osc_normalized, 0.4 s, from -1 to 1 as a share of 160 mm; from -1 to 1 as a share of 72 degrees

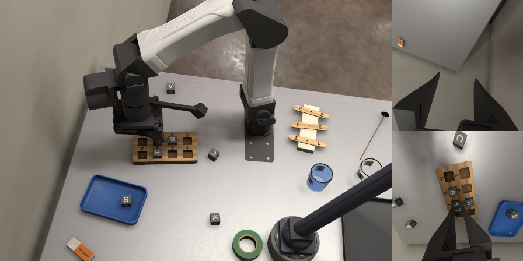R 294 -225 60, -1 0 -100, -8 100 0, 19. L 319 329 129, 57 -15 -81, 1 98 -18, 75. Camera 217 345 973, 0 -54 -84, -100 -4 3

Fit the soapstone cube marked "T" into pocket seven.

[0.049, -0.016, -0.070, 0.002, -0.004, 0.002, 0.59, 0.000, 0.000, 0.000, 0.000, 0.000, 0.000, -1.00]
